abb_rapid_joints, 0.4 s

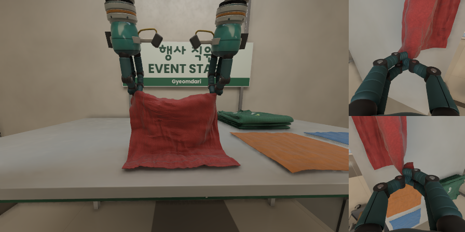R joints 123 65 -71 114 88 -90 77, 522 -119 980, 35 0 -94, 94 0 35, 0, tips 0 1 141, 12 -1 143, -12 2 144. L joints 123 63 -70 114 -93 91 -101, 519 110 981, 36 0 -93, -93 0 -36, 0, tips 0 -1 141, 12 -4 146, -12 3 142. Torso joints 376. Base. Head 0 9. Camera 187 0 958, 99 0 -15, 0 -100 0
T_ROB_R: MoveAbsJ [122.9,65.0,-70.9,114.2,87.8,-90.3,77.2], vmax, fine, tool0;
T_ROB_R: g_MoveTo 0.0;
T_ROB_R: Set_thumb [0.0,1.2,141.0];
T_ROB_R: Set_index [11.5,-1.2,143.3];
T_ROB_R: Set_middle [-11.5,2.3,144.3];
T_ROB_L: MoveAbsJ [122.7,63.4,-69.9,114.3,-92.8,91.4,-101.1], vmax, fine, tool0;
T_ROB_L: g_MoveTo 0.0;
T_ROB_L: Set_thumb [0.0,-0.6,140.8];
T_ROB_L: Set_index [11.5,-3.5,145.8];
T_ROB_L: Set_middle [-11.5,3.3,141.6];
Set_torso [375.6];
Set_base [0.0,0.0,0.0];
Set_head [0.0,8.6];

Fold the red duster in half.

T_ROB_R: MoveAbsJ [119.4,61.0,-72.5,103.6,87.1,-88.4,69.8], vmax, fine, tool0;
T_ROB_R: Set_thumb [0.0,16.6,131.0];
T_ROB_R: Set_index [11.5,-13.2,136.5];
T_ROB_R: Set_middle [-11.5,-12.5,136.4];
T_ROB_L: MoveAbsJ [119.4,59.6,-71.6,103.7,-93.4,89.5,-108.7], vmax, fine, tool0;
T_ROB_L: Set_thumb [0.0,-15.5,131.6];
T_ROB_L: Set_index [11.5,13.8,136.4];
T_ROB_L: Set_middle [-11.5,12.7,136.7];
Set_base [0.0,-0.1,0.0];
Set_head [-0.2,8.6];
